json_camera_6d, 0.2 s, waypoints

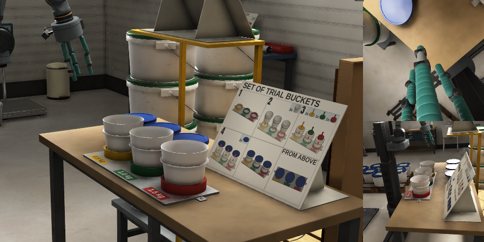R -365 -174 2188, 21 88 42, 46 29 -84, 56. Base. Camera 606, 2 -97 -25
{"arm": {"position": [-0.365, -0.174, 2.188], "rotation": [0.863, -0.369, 0.344, 0.458, 0.289, -0.840], "gripper": 0.056}, "base": [0.000, 0.000, 0.000]}

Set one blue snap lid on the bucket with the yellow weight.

{"arm": {"position": [-0.345, -0.164, 2.191], "rotation": [0.863, -0.369, 0.344, 0.458, 0.289, -0.841], "gripper": 0.056}, "base": [0.000, 0.000, 0.000]}
